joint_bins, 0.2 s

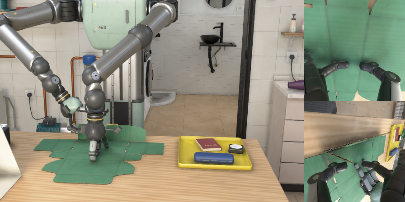R joints 80 44 -118 106 -25 4 57, 456 -62 63, 2 62 -79, 2 79 62, 31, tips 0 -25 128, 23 103 129, 0 24 131, -23 103 129. L joints 77 -11 -126 35 -58 18 -35, 621 4 -1, 2 -1 -100, 100 0 2, 22, tips 0 20 125, 23 -105 127, 0 -19 126, -23 -105 127. Torso joints 892. Base. Camera 2025 313 595, -97 -7 -25, -7 100 1

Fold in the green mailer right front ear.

132 115 127 136 112 111 138 62 128 128 128 128 128 128 128 128 128 128 128 128 128 128 128 128 128 128 128 62 128 128 128 128 128 128 128 128 128 128 128 128 128 128 128 128
